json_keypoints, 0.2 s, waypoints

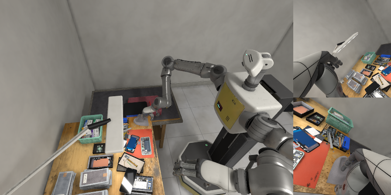R 588 -219 70, -8 3 -100, 94 -34 -8, 26, tips 14 21 134, 17 80 135, 6 47 80, -11 44 72. L 513 401 545, 33 -18 -93, -82 43 -38, 104, tips 9 10 133, 25 -112 135, 6 -113 135, -11 -113 131. Camera 701 577 1124, -9 -71 -70, -99 13 0
{"right": {"points": [597.2, -222.8, 189.8, 566.2, -211.1, 72.1, 609.7, -226.9, 68.3], "thumb": [13.7, 21.0, 133.7], "index": [16.5, 80.4, 135.3], "middle": [6.5, 46.9, 80.4], "ring": [-10.5, 43.6, 71.8]}, "left": {"points": [473.6, 422.8, 656.2, 462.8, 427.9, 521.7, 564.1, 374.5, 568.4], "thumb": [8.8, 9.9, 133.1], "index": [24.9, -112.5, 134.8], "middle": [6.5, -112.6, 135.3], "ring": [-11.4, -113.2, 131.3]}}

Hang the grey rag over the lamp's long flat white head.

{"right": {"points": [596.5, -224.5, 158.9, 565.5, -212.7, 41.3, 609.1, -228.5, 37.4], "thumb": [13.6, 21.2, 133.7], "index": [16.4, 80.5, 135.7], "middle": [6.3, 47.1, 80.9], "ring": [-10.5, 43.7, 71.1]}, "left": {"points": [474.2, 422.6, 656.2, 463.0, 428.2, 521.7, 564.5, 374.7, 568.0]}}
